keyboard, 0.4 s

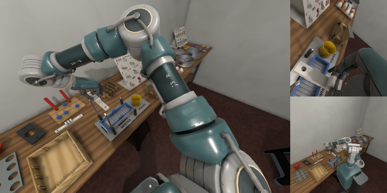R -250 345 342, 4 100 -1, 67 -2 74, 17, tips 15 29 124, 24 60 126, 6 61 125, -10 43 56, -22 42 51. Base. Head -35 45. Camera 626, 0 71 70, 100 0 0

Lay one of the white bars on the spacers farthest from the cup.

> a3 f6 s12 x15
